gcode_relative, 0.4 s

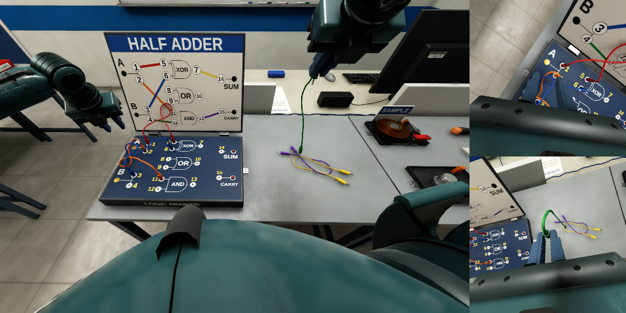R 411 -267 386, 53 -14 -84, -25 -97 0, 11. L 599 256 186, 36 5 -93, 14 -99 0, 30. Base. Head -13 50. Camera 104 -18 534, 63 -15 -77, -23 -97 0

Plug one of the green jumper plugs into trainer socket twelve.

T1 G91 G1 X10.4 Y68.7 Z4.5 A-0.7 B-1.6 C10.3 S0.0
